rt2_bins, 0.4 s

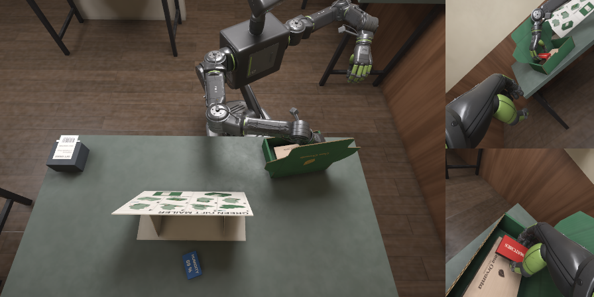R 550 -53 858, -1 1 -100, 36 93 0, 40, tips 15 15 124, 21 70 125, 4 71 125, -13 72 122, -27 68 110. L 385 285 954, 25 -22 -94, -72 61 -34, 31, tips 15 -24 124, 21 -70 125, 4 -70 125, -13 -70 121, -27 -72 109. Base. Camera 769 -614 1763, -39 24 -89, 51 86 1

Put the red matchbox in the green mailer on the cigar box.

0 128 128 104 128 128 128 186 128 128 128 128 128 128 128 128 128 128 128 128 128 128 128 128 128 128 128 128 128 174 128 128 128 128 128 128 128 128 128 128 128 128 128 128 128 128 128 128
